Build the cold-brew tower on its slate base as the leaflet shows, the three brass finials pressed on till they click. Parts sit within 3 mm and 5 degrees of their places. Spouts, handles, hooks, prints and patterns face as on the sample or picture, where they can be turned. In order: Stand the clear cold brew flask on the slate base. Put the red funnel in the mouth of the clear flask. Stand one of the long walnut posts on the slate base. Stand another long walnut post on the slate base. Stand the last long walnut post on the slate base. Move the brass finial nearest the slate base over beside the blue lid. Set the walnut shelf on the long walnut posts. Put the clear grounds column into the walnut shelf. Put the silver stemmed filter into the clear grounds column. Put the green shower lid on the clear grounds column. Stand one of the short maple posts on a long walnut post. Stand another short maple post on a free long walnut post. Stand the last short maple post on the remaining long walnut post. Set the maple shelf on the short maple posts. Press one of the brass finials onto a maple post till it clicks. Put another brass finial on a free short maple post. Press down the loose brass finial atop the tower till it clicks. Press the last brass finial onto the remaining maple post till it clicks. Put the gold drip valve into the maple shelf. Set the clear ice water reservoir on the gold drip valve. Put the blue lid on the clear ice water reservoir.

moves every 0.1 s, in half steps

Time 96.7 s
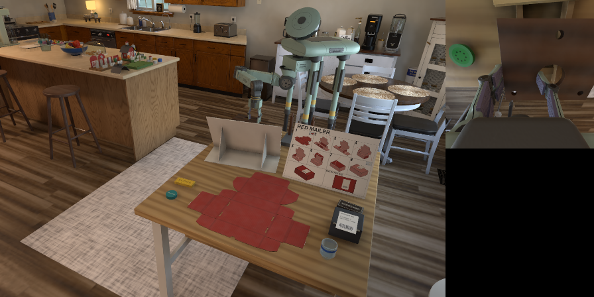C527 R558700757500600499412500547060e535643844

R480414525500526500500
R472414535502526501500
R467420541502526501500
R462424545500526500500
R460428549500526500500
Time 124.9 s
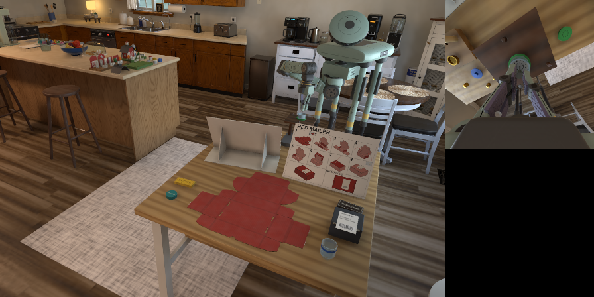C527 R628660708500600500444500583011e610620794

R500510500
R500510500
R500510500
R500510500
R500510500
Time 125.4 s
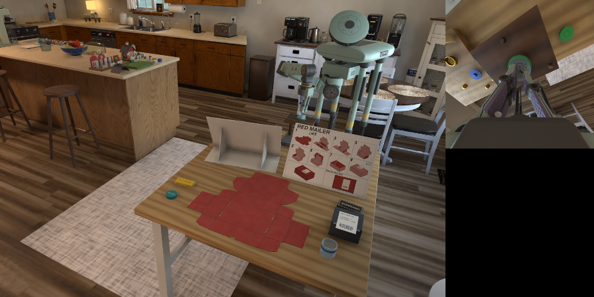C527 R628663708500600500444500583011e610622794

R500508500
R500510500
R500510500
R500510500
R500508500
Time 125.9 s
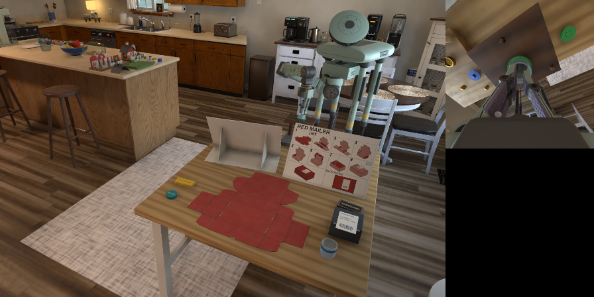C527 R628666708500600500444500583011e609623794

hold
hold
hold
R500500500500500500510
hold
hold
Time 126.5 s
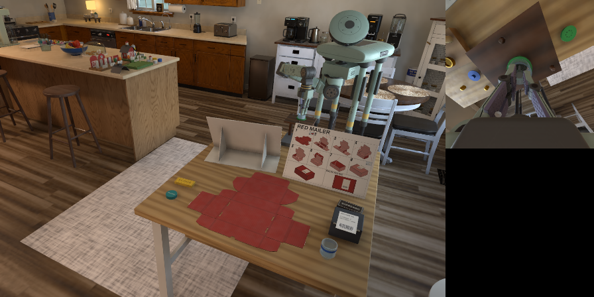C527 R628666708500600500444500583015e609623794

hold
hold
hold
hold
hold
R499484502
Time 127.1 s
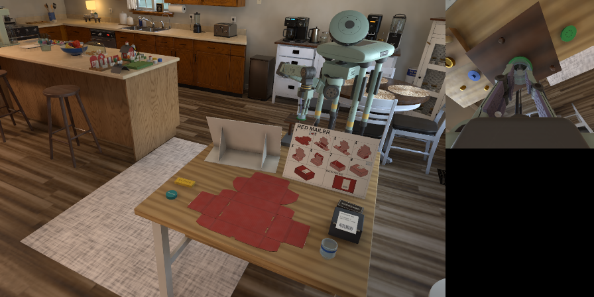C527 R628666708500600500444500583021e609623794

R496468503500500500540
R489454508500500500540
R477448517500500500540
R455466528500500500540e509490530
R438492539500500500540
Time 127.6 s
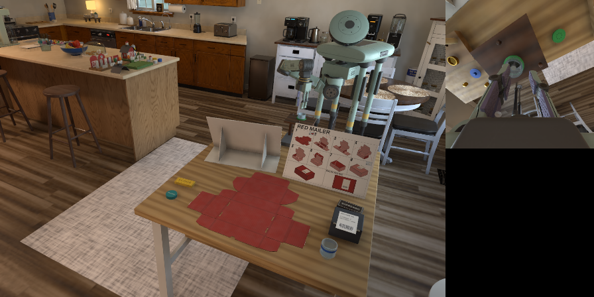C527 R623656711500600500444500583041e611620798

R429520548500500500535
R423540550e507520554
R427552547e515506556
R430558546
R433564544
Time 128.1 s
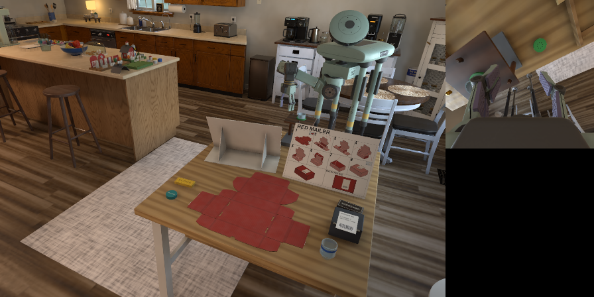C527 R603666724501600500444501583076e613626812

R438572539
R446580537
R454586530
R463590523
R472594519
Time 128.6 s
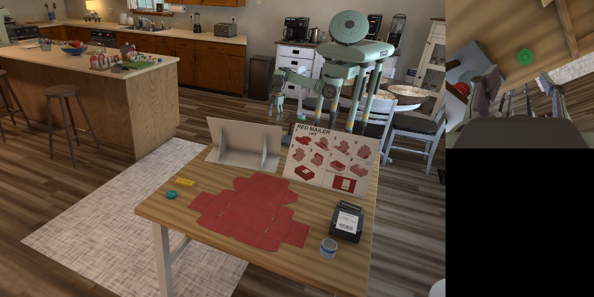C527 R589688733501600500444501583076e613639820

R482592513
R490584506
R496564503
R499542502
R499524502
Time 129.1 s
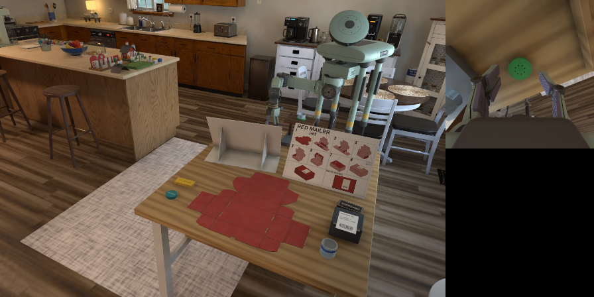C527 R587708735501600500444500583076e613649822

R500510500
R500504500
hold
hold
hold
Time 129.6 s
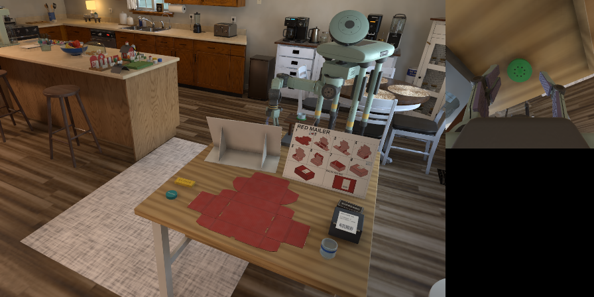C527 R587710736500600500444500583076e613650822

R498510499
R499520497
R501526498
R500524500
R500516500
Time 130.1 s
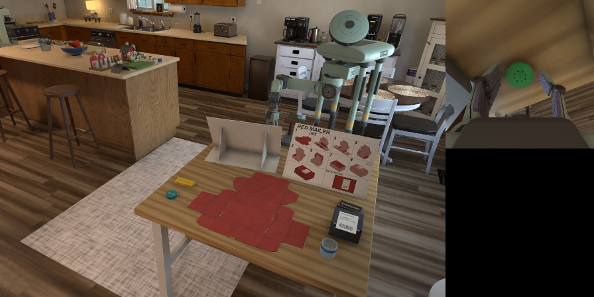C527 R586715735500600500444501583076e613652822

hold
R500500500
R500498500500500500468
hold
R500500500
hold
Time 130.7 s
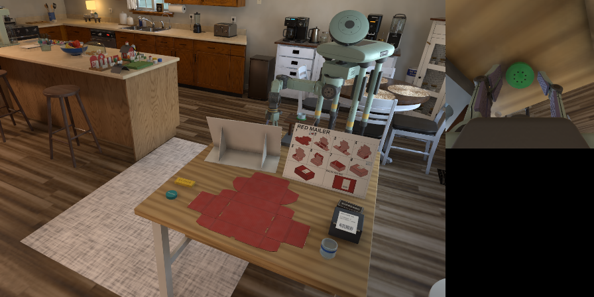C527 R586715735500600500444500583065e613653822

hold
hold
hold
hold
hold
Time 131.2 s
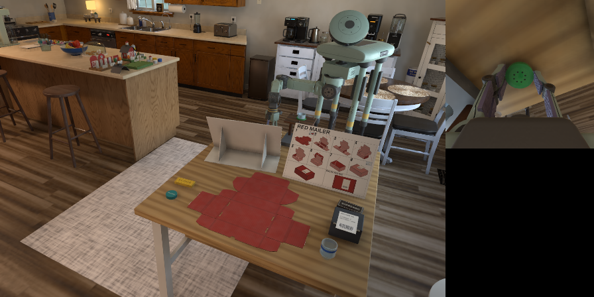C527 R586715735500600500444501583052e613653822

hold
hold
hold
R500486500
R500468500
R500442500
